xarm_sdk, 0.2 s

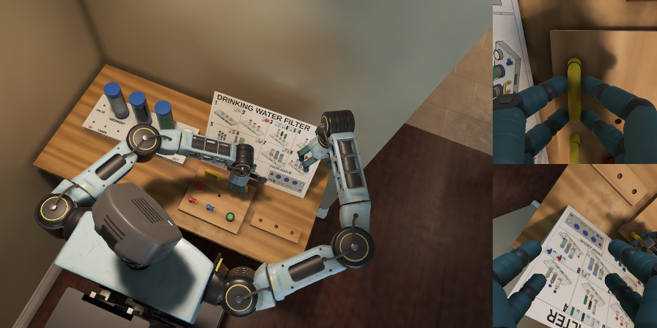R 522 -314 309, 0 0 -100, -64 77 0, 60, tips 19 -38 131, 19 38 131, -19 38 131, -19 -38 131. L 456 -103 62, 0 0 -100, -100 3 0, 9, tips 19 12 131, 19 -13 131, -19 -13 131, -19 13 131. Base. Camera -33 -218 1322, 41 9 -91, 36 -93 8
right.set_servo_cartesian([521.8, -313.6, 309.5, -179.8, 0.1, -140.3])
right.set_gripper_position(458)
right.move_thumb(18.6, -38.0, 131.0)
right.move_index(18.6, 38.3, 131.2)
right.move_middle(-18.6, 38.4, 130.8)
right.move_ring(-18.6, -37.7, 131.1)
left.set_servo_cartesian([455.8, -103.2, 62.1, -179.9, -0.2, -91.7])
left.set_gripper_position(71)
left.move_thumb(18.6, 12.1, 131.4)
left.move_index(18.6, -13.5, 131.4)
left.move_middle(-18.6, -12.8, 131.3)
left.move_ring(-18.6, 13.0, 131.2)
base.move(0.0, 0.0, 0.0)

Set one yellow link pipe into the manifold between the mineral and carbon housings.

right.set_servo_cartesian([521.8, -313.7, 309.4, -179.8, 0.0, -140.3])
right.set_gripper_position(454)
right.move_thumb(18.6, -38.2, 130.9)
right.move_index(18.6, 38.0, 131.2)
right.move_ring(-18.6, -38.6, 131.1)
left.set_servo_cartesian([455.8, -103.2, 62.0, -179.9, -0.2, -91.7])
left.set_gripper_position(0)
left.move_thumb(18.6, 8.6, 129.9)
left.move_index(18.6, -8.0, 129.4)
left.move_middle(-18.6, -7.4, 129.3)
left.move_ring(-18.6, 8.0, 129.2)
base.move(0.0, 0.3, 0.0)
